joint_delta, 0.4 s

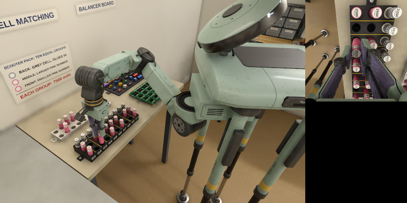R joints 55 113 -65 117 -58 100 12, 589 69 104, 0 0 -100, 84 -54 -1, 16. Torso joints 549. Base. Camera 390 609 668, -1 -80 -60, -100 -2 4

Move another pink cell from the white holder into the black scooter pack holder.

R502484476525477478507495 B500500500
